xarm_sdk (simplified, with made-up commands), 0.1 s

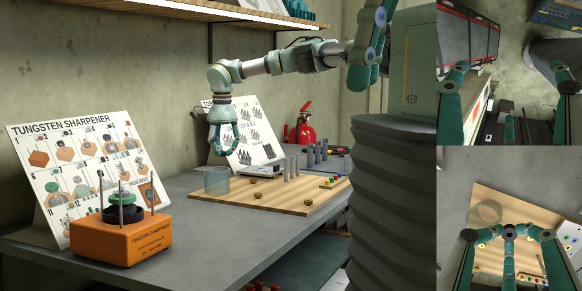R 329 -730 129, 0 0 -100, -78 -63 0, 21, tips 0 -18 145, 17 10 146, -16 9 146. L 345 357 387, 0 0 -100, 0 -100 0, 142, tips 0 82 147, 71 -41 147, -71 -41 147. Base. Camera 604 796 397, -17 -97 -16, -99 17 0
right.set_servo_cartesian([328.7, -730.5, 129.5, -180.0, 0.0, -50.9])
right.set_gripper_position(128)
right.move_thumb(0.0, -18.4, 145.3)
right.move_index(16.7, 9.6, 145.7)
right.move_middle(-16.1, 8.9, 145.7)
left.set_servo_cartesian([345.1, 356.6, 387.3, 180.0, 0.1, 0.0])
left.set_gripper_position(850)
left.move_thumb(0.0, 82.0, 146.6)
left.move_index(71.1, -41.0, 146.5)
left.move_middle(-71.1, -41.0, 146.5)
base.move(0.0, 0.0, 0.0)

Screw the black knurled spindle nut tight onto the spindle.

right.set_servo_cartesian([355.6, -688.3, 179.6, -180.0, 0.1, -39.4])
right.set_gripper_position(39)
right.move_thumb(0.0, -7.7, 140.4)
right.move_index(1.9, 1.4, 137.8)
right.move_middle(-1.6, 1.0, 137.9)
left.set_servo_cartesian([345.5, 356.4, 387.3, 179.9, 0.1, 0.0])
base.move(0.0, 0.1, 0.0)
